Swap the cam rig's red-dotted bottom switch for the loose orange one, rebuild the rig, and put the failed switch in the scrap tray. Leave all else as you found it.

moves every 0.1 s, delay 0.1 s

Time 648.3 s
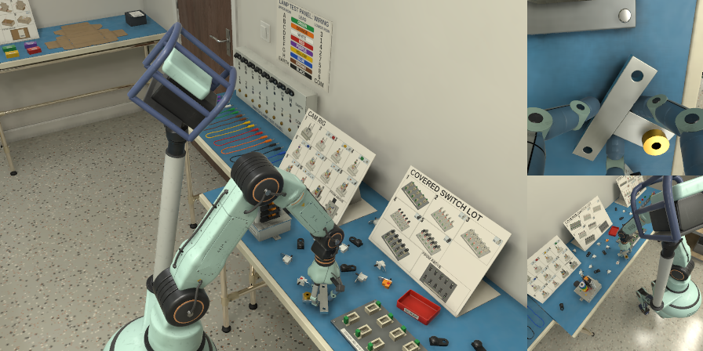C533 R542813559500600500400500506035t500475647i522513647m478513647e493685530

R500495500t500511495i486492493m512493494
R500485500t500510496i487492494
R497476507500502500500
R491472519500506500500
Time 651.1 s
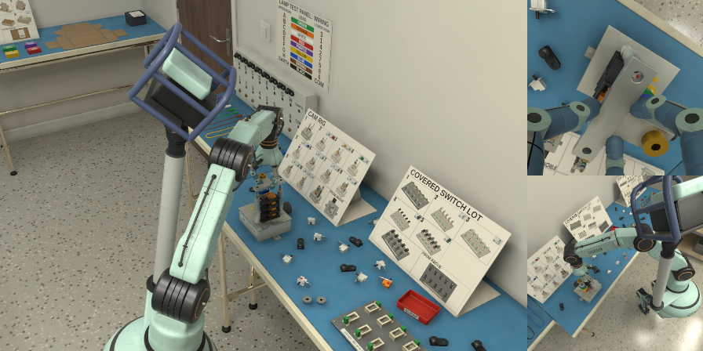C533 R502769651500600500451500587031t500476646i520511646m479511645e475696569

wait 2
R500499500
R500501500
R499504499
R499506499501499501500
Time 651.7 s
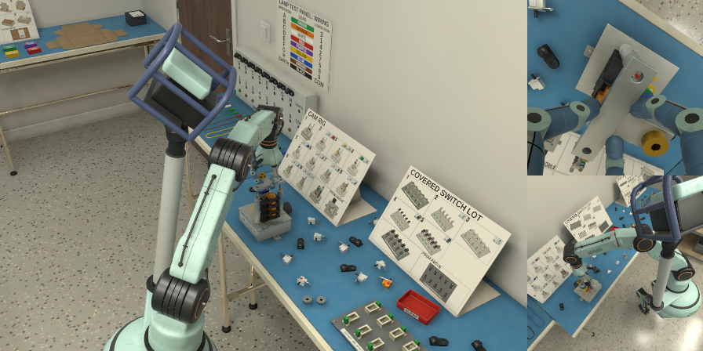C533 R502769651500600500451500587031t500476646i520511646m479511645e475696569

R500506500
R500507500
R500507500t500515493i483489491
R500505500
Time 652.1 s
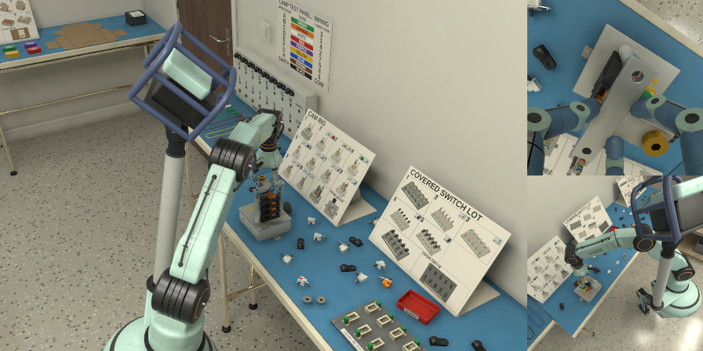C533 R502772651499600501450499587031t500476646i520511646m480511645e476696569

hold
hold
hold
R500500499
R500502498501500500500
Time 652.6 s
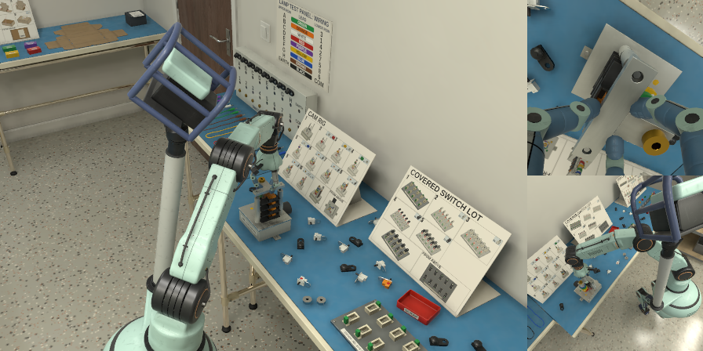C533 R502774651499600501450499587031t500477646i520512646m480511645e476696569

R500505499
R500506500
R500508500
R500508500
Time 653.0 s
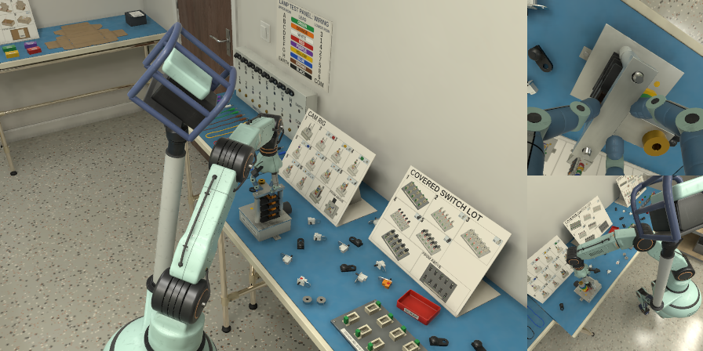C533 R502776650499600502450498587031t500477646i520512646m480511645e476696568

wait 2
R500500500
hold
Rt500511495i487491494m512492494
Rt500504498i496497498m504497498
Rt500499500i501501500m499501500
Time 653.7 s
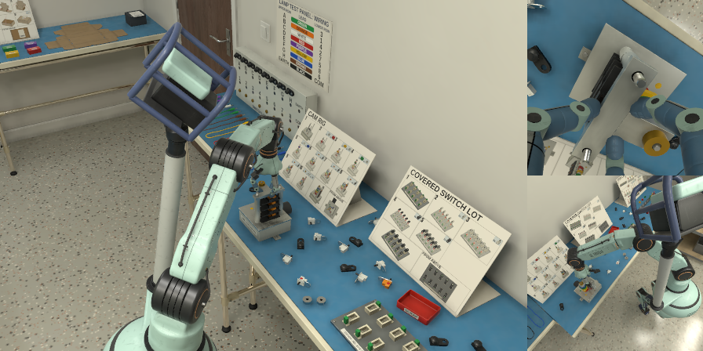C533 R502778650500600502450498587031t500476646i520512646m479511645e476696569

R500501500t500497500i503502500m497502500
Rt500495500i504502500m496502500
Rt500489500i510505500m491505500
Rt500491501m492505501
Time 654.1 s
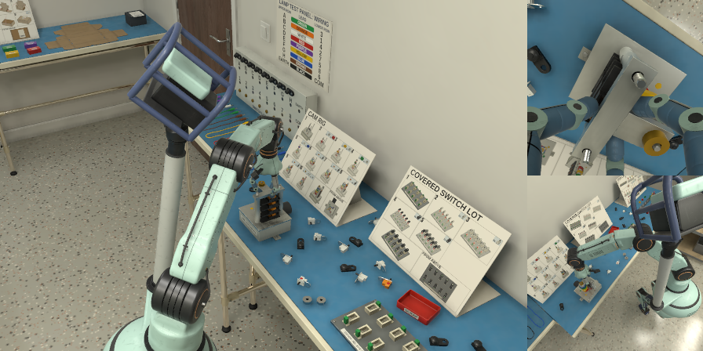C533 R502778650499600502450498587038t500473646i523513646m477513646e476696569

Ri506504501
hold
hold
hold
hold
